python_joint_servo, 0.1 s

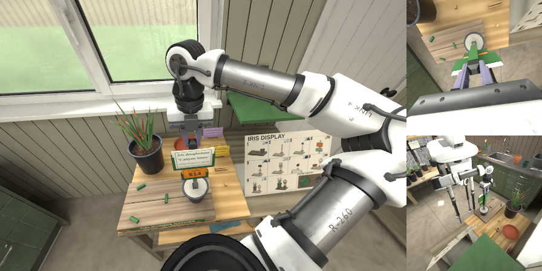R joints 55 115 -61 123 -52 98 62, 551 94 379, -2 0 -100, 27 -96 0, 24. Torso joints 684. Base. Head 9 42. Camera 253 13 682, 73 12 -67, 16 -99 0
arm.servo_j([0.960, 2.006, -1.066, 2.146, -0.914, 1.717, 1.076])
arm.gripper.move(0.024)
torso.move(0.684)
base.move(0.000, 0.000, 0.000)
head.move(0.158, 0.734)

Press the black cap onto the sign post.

arm.servo_j([0.956, 2.003, -1.076, 2.143, -0.902, 1.723, 1.075])
arm.gripper.move(0.000)
